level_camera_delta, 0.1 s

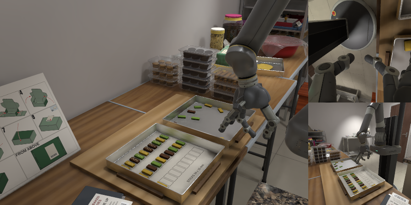R 346 515 847, 29 95 -10, -66 27 70, 26, tips 0 -26 176, 30 125 157, 0 23 178, -30 124 157. Camera 608, 0 43 90, 100 1 0

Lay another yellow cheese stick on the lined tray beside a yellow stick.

R501502500500500500499t500500500i500500500m500500500r500500500
